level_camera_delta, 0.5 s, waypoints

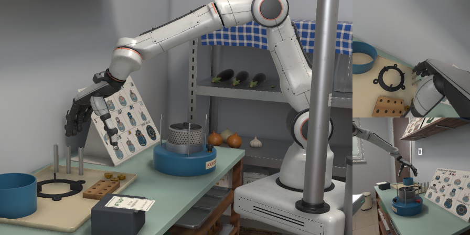R -248 432 1694, 1 100 2, -81 0 59, 136, tips 21 -23 171, 30 157 173, 6 157 174, -18 158 168, -40 155 141. Base. Camera 607, 0 21 98, 100 -2 0

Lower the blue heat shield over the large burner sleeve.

R350530366499479502500t500500500i500500500m500500500r500500500 B500500500
